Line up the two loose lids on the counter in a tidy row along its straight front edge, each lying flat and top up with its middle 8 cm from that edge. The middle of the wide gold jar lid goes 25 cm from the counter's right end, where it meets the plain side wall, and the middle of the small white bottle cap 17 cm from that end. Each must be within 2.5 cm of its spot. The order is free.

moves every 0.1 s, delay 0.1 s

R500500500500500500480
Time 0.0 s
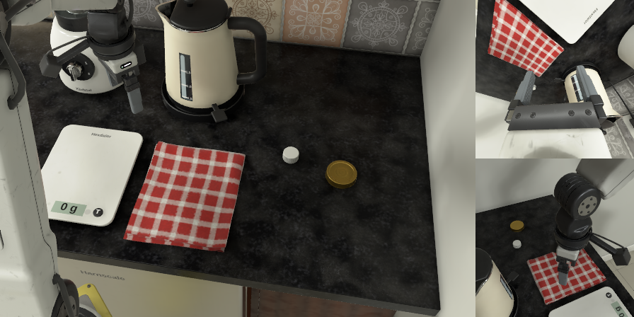C552 R453648400500600500441500581067

R508502500
R520506501
R534511503
R544515504
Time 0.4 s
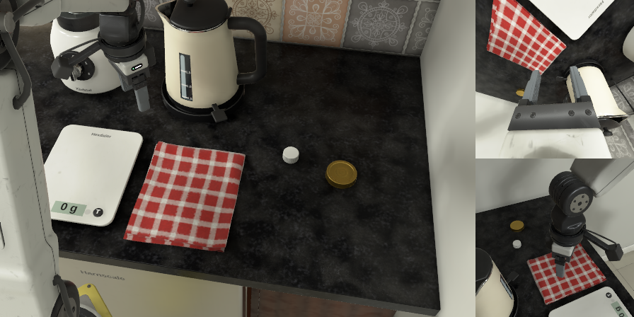C552 R461651401500600500441500581048

R550518503
R552521503
R552522504
R551523503
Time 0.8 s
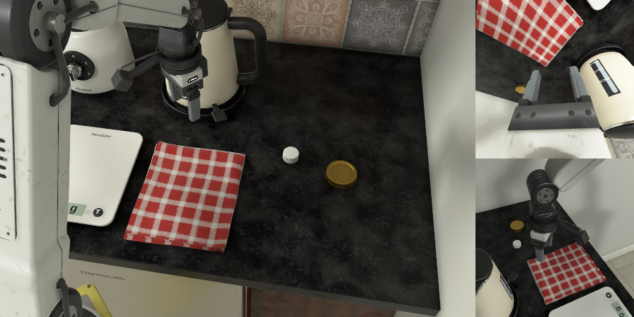C552 R485661403500600500441500581048

R550524503
R549525503
R549527503
R548528503
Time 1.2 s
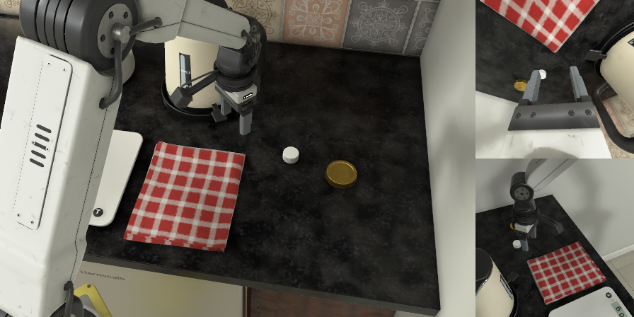C552 R506672404500600500441500581048

R546528503
R543527503
R535523503
R526517502
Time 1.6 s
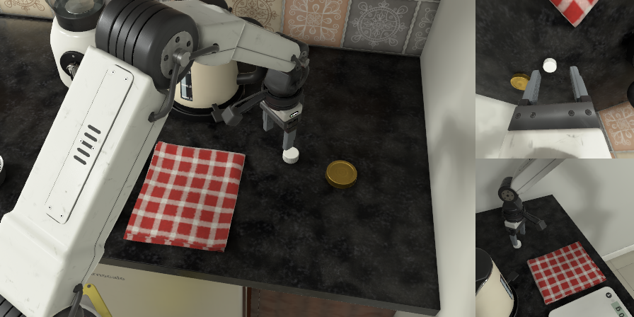C552 R522681405500600500441500581048

R515510501
R506504501
hold
R500499500
